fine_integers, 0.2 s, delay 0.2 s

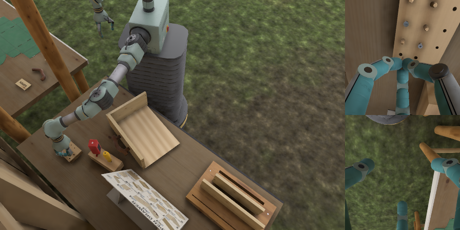R 364 -51 1006, -2 0 -100, 85 52 -2, 91, tips 0 -53 147, 47 27 147, -46 27 147. L 324 783 838, -4 15 -99, 21 -96 -15, 1, tips 0 7 146, 7 -4 146, -8 -5 146. Base. Camera -335 1191 2141, 9 -51 -86, -98 -20 2
36391,-5112,100579,-15289,-27205,105,9087,0,-5285,14682,4669,2704,14702,-4643,2657,14684,32374,78270,83801,-29723,-3274,282,89,0,732,14593,739,-417,14621,-829,-469,14605,0,0,0

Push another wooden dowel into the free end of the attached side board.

36382,-5087,100572,-15282,-27199,91,9030,0,-5293,14734,4635,2684,14703,-4615,2627,14683,35211,67632,86468,-32838,-2924,907,0,0,19,14213,-379,204,13912,284,91,13982,-16,2,-7
